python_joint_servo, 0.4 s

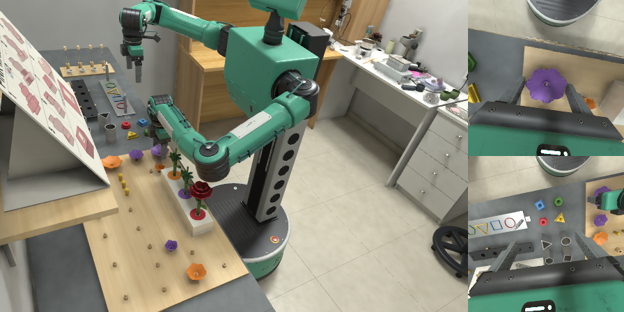R joints 95 57 -80 118 -81 102 -117, 496 -265 267, 0 0 -100, 2 100 0, 110. L joints 74 14 -92 104 73 -88 90, 470 -39 38, 0 1 -100, 1 100 1, 79. Torso joints 613. Base. Camera 880 1002 922, -47 -63 -62, -86 50 15
right.servo_j([1.663, 0.993, -1.388, 2.053, -1.406, 1.772, -2.044])
right.gripper.move(0.110)
left.servo_j([1.299, 0.253, -1.607, 1.818, 1.283, -1.540, 1.563])
left.gripper.move(0.079)
torso.move(0.613)
base.move(0.000, 0.000, 0.000)

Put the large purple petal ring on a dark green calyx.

left.servo_j([1.298, 0.252, -1.608, 1.815, 1.282, -1.540, 1.562])
left.gripper.move(0.072)
